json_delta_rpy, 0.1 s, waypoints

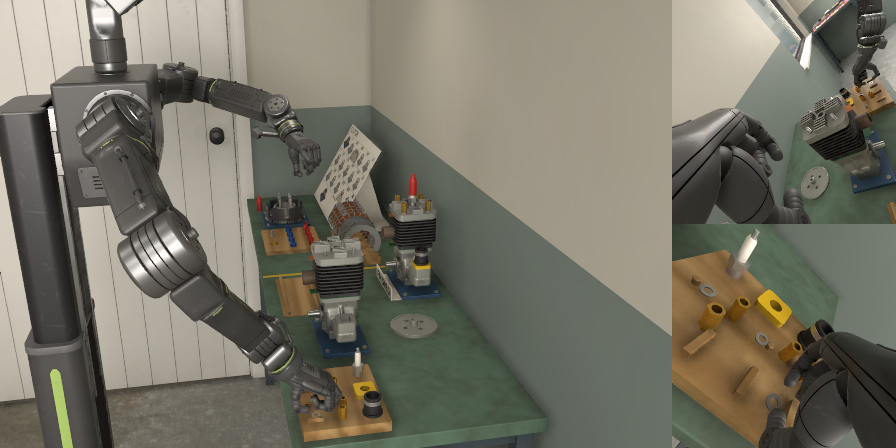R 379 -328 27, 0 0 -100, 100 1 0, 13, tips 14 21 90, 14 58 92, 5 36 62, -8 34 55, -18 33 50. L 447 227 314, 12 -29 -95, -35 88 -31, 18, tips 14 -18 90, 14 -60 91, 5 -36 62, -8 -34 55, -18 -32 50. Base. Camera 230 -1392 776, 17 93 -34, 98 -18 -2

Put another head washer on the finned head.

{"right": {"position": {"x": -0.3, "y": 0.3, "z": -10.2}, "rotation": {"roll": -0.1, "pitch": 0.0, "yaw": 0.0}, "thumb": {"thumb_x": -0.3, "thumb_y": -0.2, "thumb_z": 0.0}, "index": {"index_x": -0.5, "index_y": -0.1, "index_z": -0.1}, "middle": {"middle_x": 0.0, "middle_y": 0.0, "middle_z": 0.1}, "little": {"little_x": 0.1, "little_y": 0.0, "little_z": 0.1}}, "left": {"position": {"x": 0.3, "y": 0.5, "z": 0.6}, "rotation": {"roll": -0.2, "pitch": 0.3, "yaw": 0.1}, "grip": 0.23, "thumb": {"thumb_x": -0.4, "thumb_y": 0.3, "thumb_z": 0.1}, "index": {"index_x": 0.1, "index_y": 1.3, "index_z": -0.1}, "middle": {"middle_x": 0.0, "middle_y": -0.1, "middle_z": -0.4}, "ring": {"ring_x": 0.0, "ring_y": -0.2, "ring_z": 0.0}, "little": {"little_x": 0.8, "little_y": -0.2, "little_z": 0.4}}, "base": {"forward": 0.2, "left": 0.0, "turn_left": 0.0}}
